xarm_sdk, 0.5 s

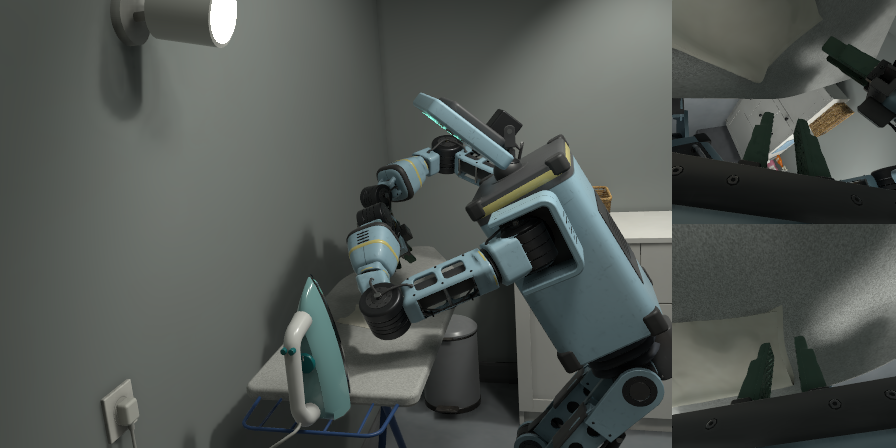R 464 -169 943, -19 5 -98, -26 -97 0, 24. L 394 -59 1013, -23 -73 -64, 40 -67 62, 24. Camera -11 1803 1552, 30 -93 -22, -95 -29 -9
right.set_servo_cartesian([464.0, -168.8, 943.4, -179.9, 11.6, -15.2])
right.set_gripper_position(187)
left.set_servo_cartesian([394.4, -59.4, 1012.9, 136.0, 26.6, 7.2])
left.set_gripper_position(184)

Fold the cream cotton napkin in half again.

right.set_servo_cartesian([463.9, -168.8, 943.7, -179.8, 11.6, -15.1])
left.set_servo_cartesian([354.2, -113.9, 997.2, 151.7, 10.0, -2.4])
